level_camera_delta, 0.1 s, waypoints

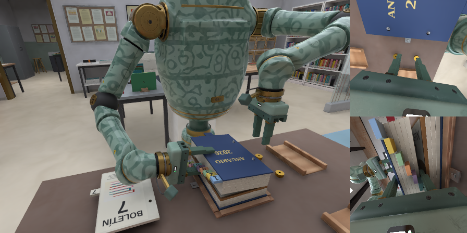R 86 322 418, 95 13 29, -13 99 -2, 55. L 257 280 471, 0 100 -1, -15 1 99, 38. Base. Camera 403, -1 40 92, 100 3 0

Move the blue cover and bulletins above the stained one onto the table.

R512499504499500500499 L501500501500498500500 B499500500
